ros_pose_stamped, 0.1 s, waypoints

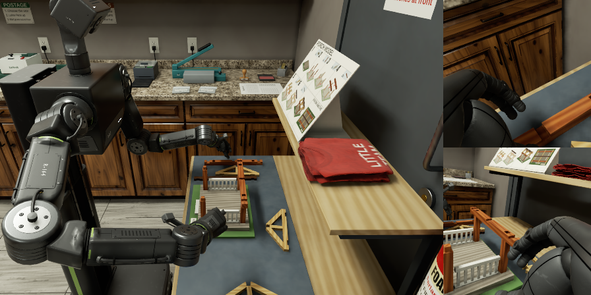R 446 -283 208, -15 63 -76, 76 56 32, 34, tips 13 15 104, 20 62 105, 5 63 105, -8 33 55, -18 33 50. L 516 307 78, 47 -3 -88, -11 -99 -3, 37, tips 12 -14 105, 19 -64 106, 5 -64 105, -8 -33 55, -18 -33 50. Base. Camera 481 -918 812, 0 87 -50, 100 0 0
right_pose: {position: {x: 0.4459, y: -0.2831, z: 0.2081}, orientation: {x: -0.378, y: -0.858, z: -0.278, w: 0.209}}
right_gripper: {position: 0.0344}
right_thumb: {thumb_x: 0.0128, thumb_y: 0.0154, thumb_z: 0.1044}
right_index: {index_x: 0.0204, index_y: 0.0621, index_z: 0.1054}
right_middle: {middle_x: 0.0053, middle_y: 0.0627, middle_z: 0.1048}
right_ring: {ring_x: -0.0079, ring_y: 0.0334, ring_z: 0.0552}
right_little: {little_x: -0.0178, little_y: 0.0328, little_z: 0.0498}
left_pose: {position: {x: 0.5164, y: 0.3069, z: 0.0781}, orientation: {x: -0.968, y: 0.059, z: -0.242, w: 0.001}}
left_gripper: {position: 0.0370}
left_thumb: {thumb_x: 0.0124, thumb_y: -0.0144, thumb_z: 0.1048}
left_index: {index_x: 0.0195, index_y: -0.0642, index_z: 0.1057}
left_middle: {middle_x: 0.0054, middle_y: -0.0637, middle_z: 0.1052}
left_ring: {ring_x: -0.0083, ring_y: -0.0335, ring_z: 0.0552}
left_little: {little_x: -0.0182, little_y: -0.0327, little_z: 0.0499}
base: {forward: 0.0000, left: 0.0000, turn_left: 0.000}

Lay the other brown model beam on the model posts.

right_pose: {position: {x: 0.4453, y: -0.2831, z: 0.2081}, orientation: {x: -0.378, y: -0.858, z: -0.278, w: 0.209}}
right_gripper: {position: 0.0353}
right_thumb: {thumb_x: 0.0127, thumb_y: 0.0157, thumb_z: 0.1044}
right_middle: {middle_x: 0.0053, middle_y: 0.0628, middle_z: 0.1048}
right_ring: {ring_x: -0.0080, ring_y: 0.0335, ring_z: 0.0553}
right_little: {little_x: -0.0176, little_y: 0.0328, little_z: 0.0499}
left_pose: {position: {x: 0.5154, y: 0.3145, z: 0.0662}, orientation: {x: -0.970, y: 0.007, z: -0.242, w: 0.005}}
left_gripper: {position: 0.0367}
left_thumb: {thumb_x: 0.0125, thumb_y: -0.0140, thumb_z: 0.1048}
left_index: {index_x: 0.0194, index_y: -0.0649, index_z: 0.1057}
left_ring: {ring_x: -0.0083, ring_y: -0.0335, ring_z: 0.0559}
left_little: {little_x: -0.0181, little_y: -0.0327, little_z: 0.0499}
base: {forward: -0.0001, left: -0.0005, turn_left: -0.001}
